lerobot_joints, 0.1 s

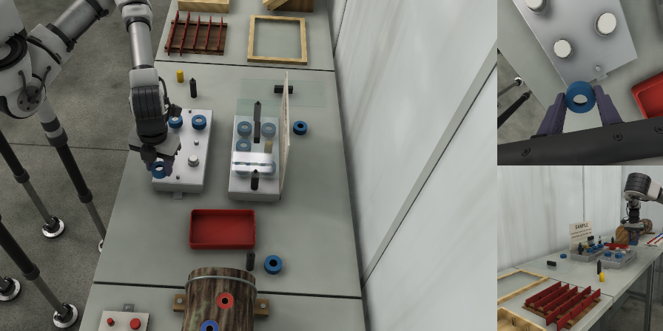R joints -79 109 91 139 78 75 -151, 550 47 96, -1 0 -100, 100 4 -1, 41. Torso joints 629. Base. Camera 956 -529 968, -18 60 -78, 94 33 4
{"j1.pos": -78.6, "j2.pos": 109.2, "j3.pos": 91.4, "j4.pos": 139.2, "j5.pos": 77.8, "j6.pos": 75.1, "j7.pos": -150.8, "grip.pos": 37, "t1.pos": 629.3, "forward.pos": 0.0, "left.pos": 0.0, "turn_left.pos": 0.0}

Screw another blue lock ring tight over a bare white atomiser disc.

{"j1.pos": -87.8, "j2.pos": 110.5, "j3.pos": 90.7, "j4.pos": 138.7, "j5.pos": 76.1, "j6.pos": 74.8, "j7.pos": -156.0, "grip.pos": 32, "t1.pos": 629.3, "forward.pos": -0.1, "left.pos": -0.1, "turn_left.pos": 0.0}
